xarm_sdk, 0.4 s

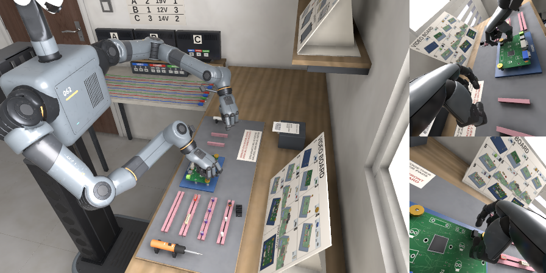R 513 63 848, 5 -2 -100, 96 -27 6, 11, tips 17 27 107, 26 65 109, 6 44 70, -13 40 64. L 537 312 913, 0 0 -100, -55 83 0, 16, tips 17 -23 108, 26 -69 109, 6 -44 75, -13 -40 66. Base. Camera 752 -691 1653, -24 75 -61, 96 26 -6
right.set_servo_cartesian([513.3, 62.9, 848.0, 176.7, 0.2, 74.3])
right.set_gripper_position(100)
right.move_thumb(17.2, 26.9, 107.5)
right.move_index(25.6, 65.2, 109.1)
right.move_middle(5.6, 44.2, 70.1)
right.move_ring(-13.1, 39.8, 63.7)
left.set_servo_cartesian([536.7, 311.6, 913.3, -179.8, -0.3, -146.3])
left.set_gripper_position(145)
left.move_thumb(17.2, -23.3, 107.7)
left.move_index(25.9, -68.6, 109.4)
left.move_middle(5.6, -43.8, 74.8)
left.move_ring(-13.1, -40.2, 66.3)
base.move(0.0, 0.0, 0.0)

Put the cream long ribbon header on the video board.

right.set_servo_cartesian([511.3, 50.0, 861.4, 176.7, 0.2, 74.3])
right.set_gripper_position(105)
right.move_thumb(17.1, 26.9, 107.6)
right.move_index(25.9, 65.4, 109.1)
right.move_middle(5.6, 44.1, 74.9)
right.move_ring(-13.3, 39.9, 65.8)
left.set_servo_cartesian([536.8, 312.7, 913.1, -179.8, -0.2, -146.3])
left.set_gripper_position(142)
left.move_thumb(17.2, -24.0, 107.2)
left.move_index(26.3, -68.9, 109.3)
left.move_middle(5.6, -43.9, 74.1)
left.move_ring(-13.3, -39.9, 66.2)
